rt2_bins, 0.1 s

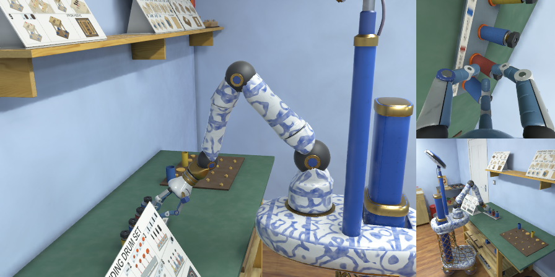R 577 35 122, 66 27 -70, 74 -11 66, 24, tips 0 -20 146, 17 10 146, -17 10 146. Base. Camera 42 1273 772, 26 -92 -28, -96 -26 -3

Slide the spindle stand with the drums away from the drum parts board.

0 126 128 114 117 123 137 211 128 128 128 128 128 128 128 128 128 128 128 128
